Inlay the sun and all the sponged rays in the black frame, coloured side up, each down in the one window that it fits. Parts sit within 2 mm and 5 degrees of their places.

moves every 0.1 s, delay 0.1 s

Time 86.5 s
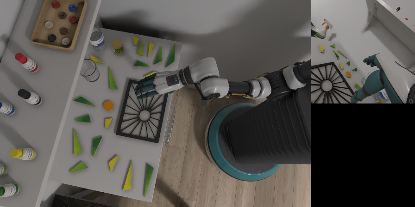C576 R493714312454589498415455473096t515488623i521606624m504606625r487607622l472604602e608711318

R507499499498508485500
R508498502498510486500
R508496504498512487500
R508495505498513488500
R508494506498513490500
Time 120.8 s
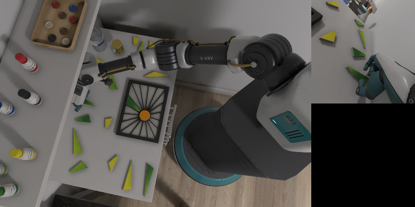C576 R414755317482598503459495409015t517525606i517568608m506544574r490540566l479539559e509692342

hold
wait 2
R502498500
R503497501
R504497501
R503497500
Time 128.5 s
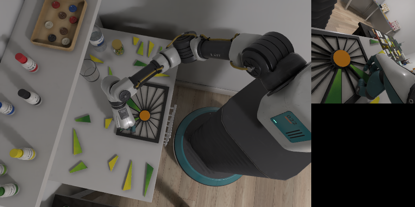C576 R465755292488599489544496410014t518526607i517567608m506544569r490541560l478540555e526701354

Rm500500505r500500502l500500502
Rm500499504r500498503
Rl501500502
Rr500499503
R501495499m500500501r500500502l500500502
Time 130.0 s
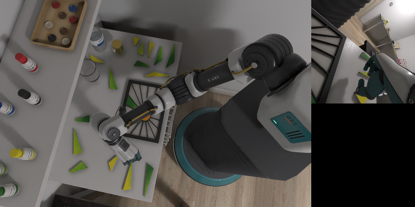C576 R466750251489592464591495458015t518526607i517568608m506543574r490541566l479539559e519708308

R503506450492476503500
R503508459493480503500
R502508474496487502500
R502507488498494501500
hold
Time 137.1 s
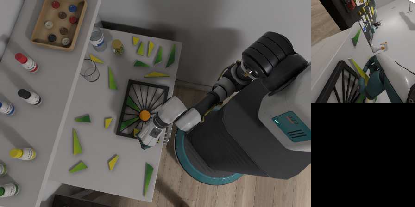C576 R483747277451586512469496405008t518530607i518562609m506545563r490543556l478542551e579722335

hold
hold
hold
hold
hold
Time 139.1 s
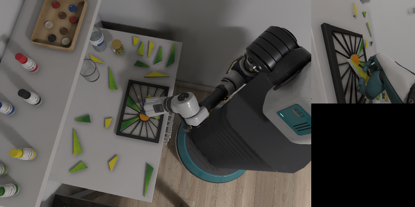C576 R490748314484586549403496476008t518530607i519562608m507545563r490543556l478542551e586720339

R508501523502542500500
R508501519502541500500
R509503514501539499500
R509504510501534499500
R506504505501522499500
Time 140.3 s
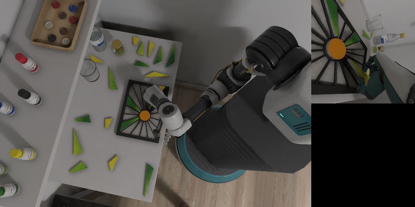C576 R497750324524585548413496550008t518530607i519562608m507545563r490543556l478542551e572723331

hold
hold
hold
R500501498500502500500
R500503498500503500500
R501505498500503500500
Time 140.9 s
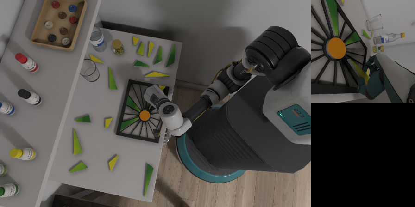C576 R497751324525585547414497551008t518530607i519562608m506545563r490543556l478542551e572723330

R501505499
R500503497
R498501496
R498500496499500501500
R499500497
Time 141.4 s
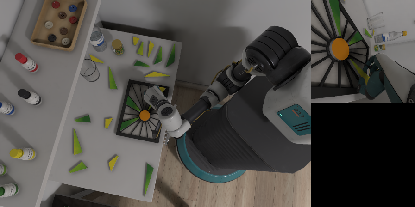C576 R496753323526585547415497553008t518530607i519562608m506545563r490543556l478542551e572723329

R500501498497500502500
R500501499495500503500
R500501500495500503500
R501502500496500502500t500503498i501494497
Rt500501499i500498499
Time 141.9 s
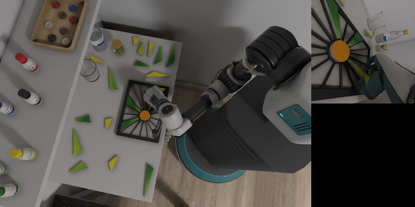C576 R496755323522588541415497553008t517530607i519561608m506545563r490543556l478542551e573723332

Rt500499500i500501500
Rt500496500i500503500
Rt500495501i500504500
Rt500496500
Rt500499500
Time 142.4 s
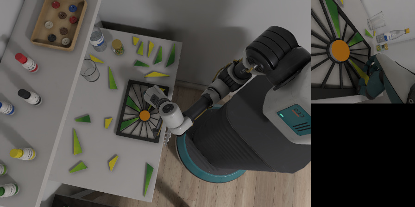C576 R496755322522589540415497553013t517526607i519564608m506545563r490543556l478542551e573723332

Ri499502500m500499503r500498502l500499502
Rt500501500m500498507r500498504l500499503
Rm500498507r500498507l501498506
Rm500499507l500499504
Rm500500505r500500503
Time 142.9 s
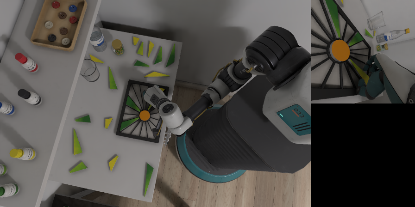C576 R496755323522589540415497553013t517526607i518567608m506543569r490541561l478540555e573723332

Rr500500502l500500502
Rm500501502r500500502
hold
R500497499r500500502l501500501
R500492499
R497486500500498501500t500498500i499502500r500499501l500500501
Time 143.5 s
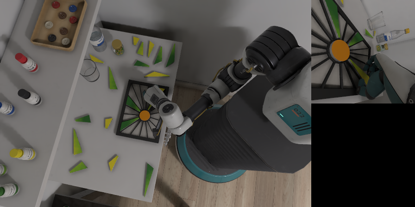C576 R496754323522589540415497553014t517526607i518567608m506544574r490541565l478540558e573723332

R484484505500492501500l500499501
R470486511501485500500
R456492516501479500500i500501500
R450496519501475500500
R447498520501474500500
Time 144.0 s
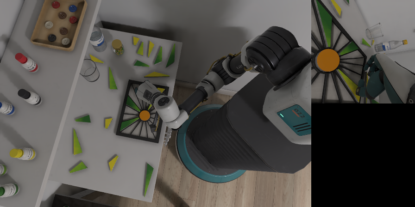C576 R482749328512589545406496533017t517525607i517569608m506544574r490540566l478539559e562719347

R447499520500473500500
R447500520500473501500
R448501520500473501500
R450506519500475501500
R456509517500478501500
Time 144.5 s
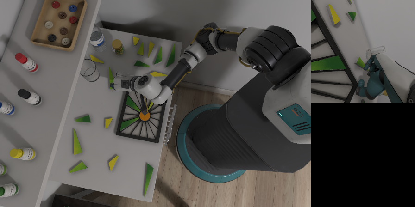C576 R453750339489588546401496484017t517525607i517569608m506544574r490540566l478539559e545701371

R472510511500486501500
R487508505500493501500
R497505500
hold
hold
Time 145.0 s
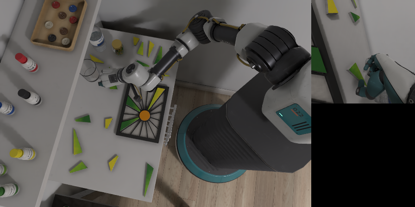C576 R445754343482588544404496471017t517525607i517569608m506544574r490540566l478539559e542698373

hold
hold
hold
R499498500
hold
hold
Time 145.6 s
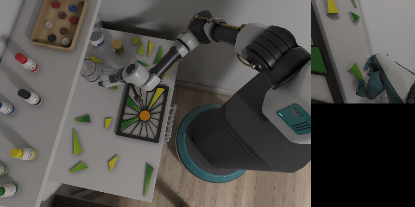C576 R444754343482588544404495471017t517525607i517569608m506544574r490540566l478539559e542698373

hold
R501504499
R501508500
R501510500
R500508499
R500505499
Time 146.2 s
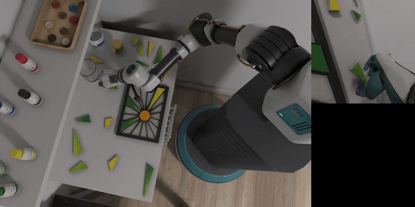C576 R444757343482588544404495471017t517525607i517569608m506544574r490540566l478539559e543701370

R500502499
hold
hold
Rt501505500i501495500
hold
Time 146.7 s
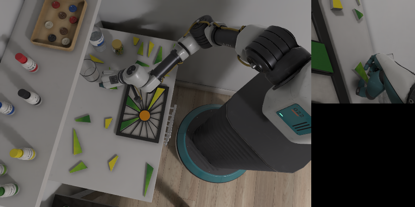C576 R444759343482588544404495471016t517525607i517569608m506544574r490540566l478539559e544701370

Ri501495500
Ri500495500
Rt500497500i500499500
Rt500500499i500498499m500500499r500500499
Rt501503498i501496497m500500497r500500497l501500498
Rt501505498i501495497
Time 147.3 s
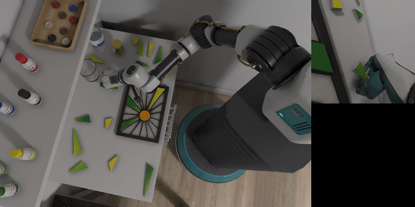C576 R444759343482588544404495471011t517527606i518563608m507544573r490540566l478539559e544701370

Rt500503499i500497499m500500497r500500497l501501497
Rm500500497r500500497
Rt500501500m500500497r500500497l500500498
Rm500500497l500500498
Rr500501498
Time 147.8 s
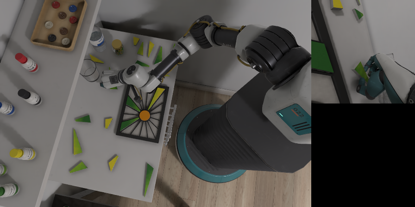C576 R444759343482588544404495471009t517529606i518563608m507544568r490540560l479540555e544701370

Rl500501499
R500492499
R500481498500499500500
R503474486499492500500
R507474467499481500500
R511481450500470499500
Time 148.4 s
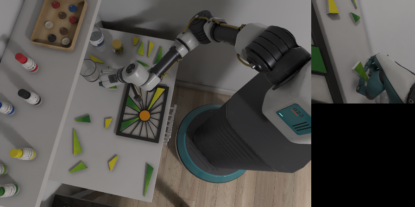C576 R445752340479588542407495464009t518529606i518563608m507544567r490541560l479540554e542695375

R513490441500462499500
R515497442499458499500t500502499i501496499r499501500
R516499447499456500500m500500499r499501499l500500499
R516499456499457500500t500503498i501495498m500501498r500501498l500501498
R515499465499459499500t500504498i501494497m500500497
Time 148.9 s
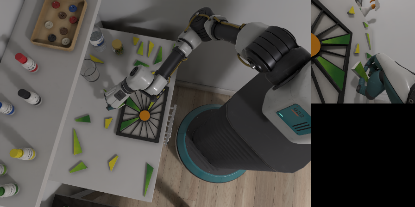C576 R451749312458589521449496414009t518530606i518563608m507544567r490541559l478541554e542695375

R514499473499462499500i501493497m500500497r500501498l500501498
R514499480499465499500m500500498
R514499485499466499500r499501498
R514499489500466498500m500501499
R514499494500466498500
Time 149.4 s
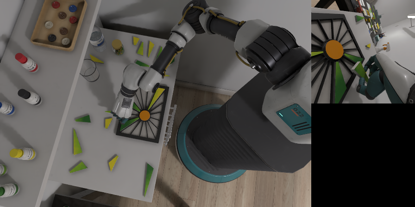C576 R458749300455589492510496401008t518530606i518563608m507545563r490543556l478542551e532685378

R515499498500465499500
R518498504500461499500
R520498509500458499500
R522498517500456498500
R523499524501455498500
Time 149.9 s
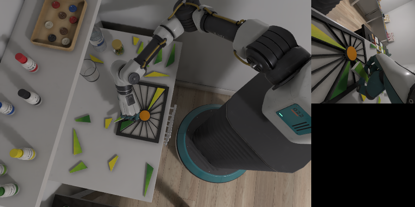C576 R468749302472590465573496432009t518530606i518563608m507545563r489543556l478542551e525683374

R523499532501455499500
R524500538501456499500
R524501542502459499500
R522503543502463499500
R516503532502474499500
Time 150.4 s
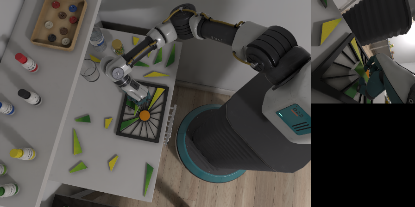C576 R479750318499590457600497491009t518530606i518563608m507545563r489543556l478542551e523685371

R509503517501486499500
R504502506
Rt499502499i501495498
Rt499500499i501497499m500500501r500500501
Rm500499502r500500502l501499501
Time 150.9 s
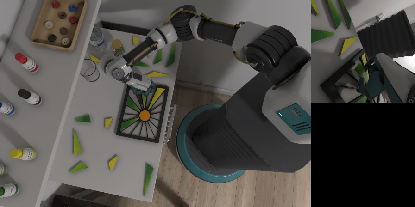C576 R483752324508590458599496509009t517530606i518563608m507545563r489543556l478542551e523686370

R501498500501500500500i500497499m500499503r500499502l501499502
Rm500499503r500499502
hold
hold
hold
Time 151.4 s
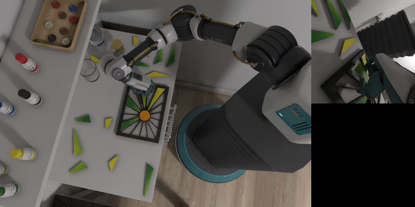C576 R483751325508591458599496509009t517529606i518563608m507544566r490542559l478541553e523686370

R501498499
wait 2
R501501498502501499500
R501504497504501499500
R501506497
R500505498
R501503498
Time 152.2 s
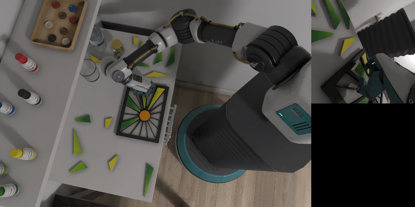C576 R483754324508592461599494508009t517529606i518563608m507544566r490542559l478541553e524690367

R501501496
R501499495
R501499496499501500500
R501499498498501500500
R501500499497500500500
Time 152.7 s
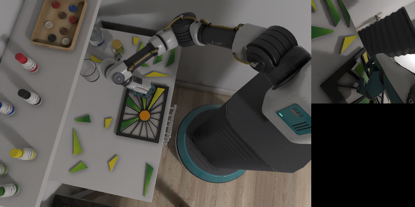C576 R483755323508592461600494508009t517529606i518563608m507544566r490542559l478541553e524691367

R500500500497500500500
R501501500497500500500t500501500l500500501
Ri500499500l500500501
R501499499t500499500i500501500l500500499
Rt500496501i500503500l500500499
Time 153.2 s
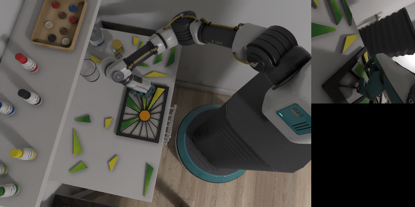C576 R483755323508590457600495508009t517529606i518563608m507544566r490542559l478541554e524690367

Ri500503500
Rt500497500
hold
Rt500498500
Rt500501500i499501499m500500503r500500502l501500502
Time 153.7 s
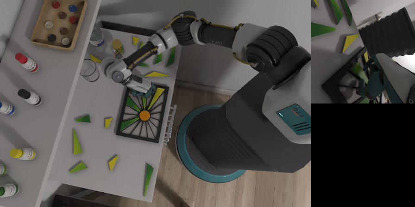C576 R483755323508590457600495508015t517525606i518567608m507544566r490542559l478541553e524690367

Rt500501500m500499505r500498503
Ri500501500m500500506r501498504l501498503
Rr500498503l501498503
R501495499r500500502
R501488499m500500501r500500502l500500502
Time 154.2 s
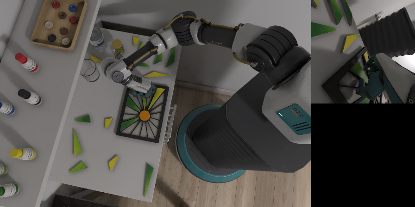C576 R483755323508590457600495508014t517526606i517568608m507544573r490539563l479539557e524690367

R499484495501507500500t500499501i500501500
R496484488503519500500m500500501r500500502l500500502
R494488480504530500500t500499500
R493493474504538499500r500501501
R491497470504542499500
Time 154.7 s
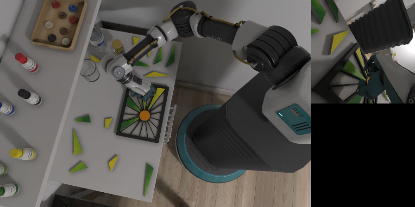C576 R480749316494592461596495473016t517525606i517569608m507544574r490540566l478539559e523680375

R490498469504544498500
R490498469504543497500
R490498470503543497500
R489499471502541497500
R489499472502540497500
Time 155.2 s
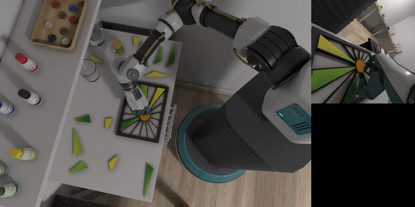C576 R474749304477595478558495419016t517525606i517569608m507544574r490540566l479539559e526676380

R490499472501539496500
R490498471500539496500
R489498471500538497500
R488499470500540497500
R487499470500542496500
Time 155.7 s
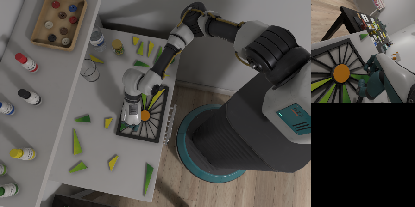C576 R468749290476597497489494401016t517525606i517569608m507544574r490540566l479539559e539699369

R486499469499544496500
R486499469498544496500
R487499469498544496500
R487499470498544497500
R487499470497545497500
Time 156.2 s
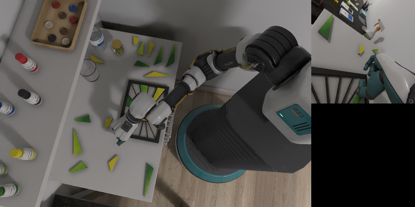C576 R462749277486599507429495430016t517525606i517569608m507544574r490540566l479539559e551721330

R487499470497544498500
R487499470496544499500
R488499471496544499500
R488499471496544500500
R488500471496543501500
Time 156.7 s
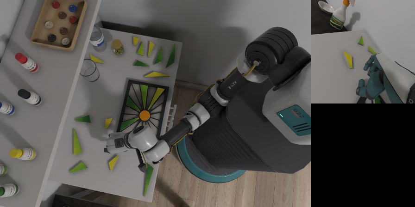C576 R456750263495600506400495498016t517525606i517569608m507544574r490540566l479539559e549718298

R489504472496541502500
R490508475496538502500
R494509483497526502500
R498507492499514501500
R501505499
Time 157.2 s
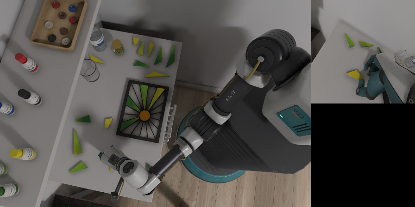C576 R450754252496600503417495555016t517525606i517569608m507544574r490540566l479539559e540708282

hold
hold
hold
R501503499
R501508500
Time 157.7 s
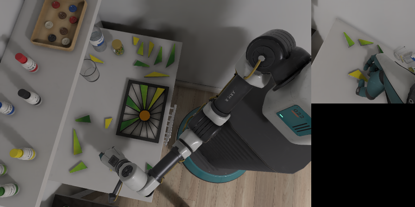C576 R450755252496600503417495556016t517525606i517569608m507544574r490540566l479539559e540708282

R501509500
R502507500
R501504500
hold
R501499500
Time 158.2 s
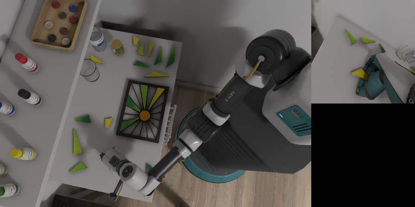C576 R450759252496600503417495556016t517525606i517569608m507544574r490540566l479539559e539708282

hold
Rt500505500i500495500
hold
Rt501504500i501495500
Ri501495500
Rt501501500i501495500
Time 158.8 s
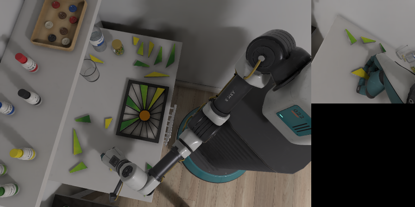C576 R450759252496600503417495556009t517530606i518564608m507544574r490540566l479539559e539708282

Rt500498500i500499499
Rt500501499i500498498m500500499r500500499l500501499
Rt500504498i501496497m500500497r500500497l501500497
Rl501501497
Rt500505498i501495498m500500497r500500497
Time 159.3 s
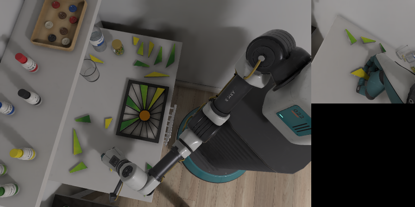C576 R450759252496600503417495556007t518530606i518562607m507544572r490540564l479539557e539708282

Rt500505498i500494498m500500497r500500497l501501498
Rm500500497l500500498
Ri501493498m500500497r500500497l500500498
R502497500m500500497r500500497l500500498
R502487501i501493497m500500497l500501498
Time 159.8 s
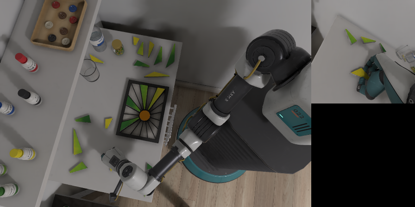C576 R450759252496600503417495556007t518531606i518562608m507544567r490540560l479540554e539708282

R503477502499497500500m500500497r500501498l500501498
R508474508499488501500
R515478516499478501500m500501498r499501498l500501499
R522486525499468501500
R525493530499461500500
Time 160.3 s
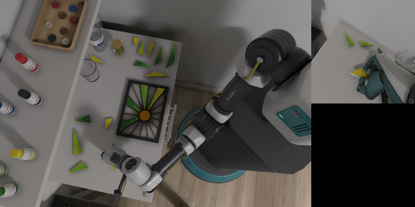C576 R454750256495600501408495538007t518531606i518562608m507545564r490541557l478541552e549716291

R527498532499457500500r500502499l500501499
R527498532499456501500
R527498532498456501500
R527498532498456500500
R527499531499456499500
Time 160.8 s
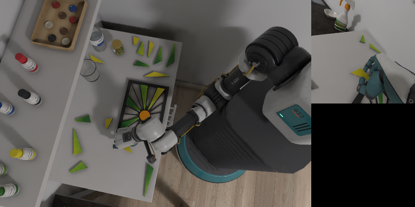C576 R467750272496600495406494467007t518531606i518562608m507545563r490543556l478542551e558722328

R526499529499457499500
R526499528499459498500
R525499528499460498500
R524499528499460498500
R523499528499460498500
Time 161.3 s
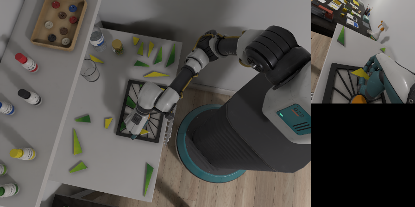C576 R481750286501600493452495412007t518531606i518562608m507545563r490543556l478542551e544700371

R522499528499461497500
R522500528500460498500
R522501529500460498500
R521502527500461498500
R518503523500467498500
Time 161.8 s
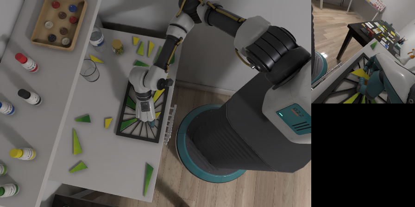C576 R493751301508600496519495402007t518531606i518562608m507545563r490543556l478542551e529675382

R510503515500479499500
R504502507501490499500
hold
hold
R499499500
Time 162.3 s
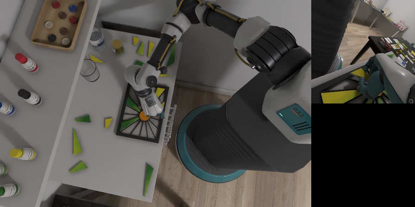C576 R498752306511599499544494411007t518531606i518562608m507545563r490543556l478542551e529678381

hold
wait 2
R500499499
R499499499
hold
hold
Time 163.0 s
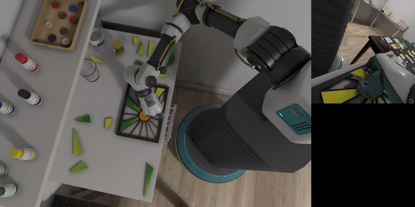C576 R497753306511599499544494410007t518531606i518562608m507545563r490543556l478542551e529678381

hold
R501502499
R501505499
R501506499
R500504499
R499502498
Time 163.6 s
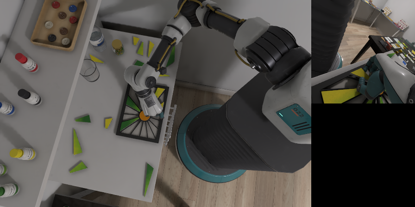C576 R497755306511599499544494410007t518531606i518562608m507545563r490543556l478542551e531681380

R497501497
R497500497
R498499498500500501500
R499499499499500502500
R500500499499500502500
